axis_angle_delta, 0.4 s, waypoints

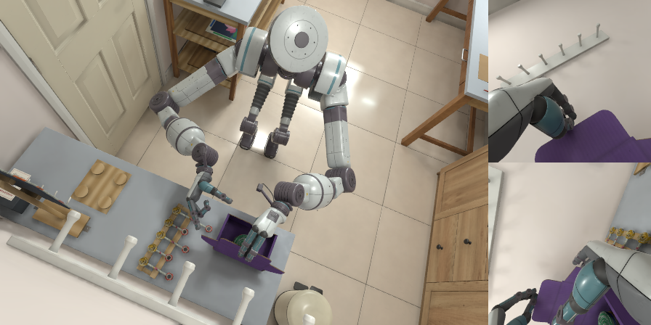R 916 -105 212, 57 80 20, 82 -53 -21, 86, tips 21 -14 152, 21 130 153, 9 55 93. L 1024 42 298, 84 -23 -49, -47 13 -87, 0, tips 20 -53 150, 32 -66 155, 6 -64 154. Base. Camera 1173 -42 1285, -41 -1 -91, -29 95 12

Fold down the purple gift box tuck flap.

right position: 0.1 0.0 -0.1; rotation: -0.97 -0.03 -0.25 0.1; gripper: 8.6; thumb: 0.0 0.0 0.0; index: 0.0 0.0 0.0; middle: 0.0 0.0 -0.1
left position: -2.1 0.3 -0.8; rotation: 0.04 0.99 0.10 0.1; thumb: 0.2 -1.7 -0.8; index: -0.1 1.5 -0.7; middle: 0.1 0.7 -0.4
base: 0.0 0.0 0.0
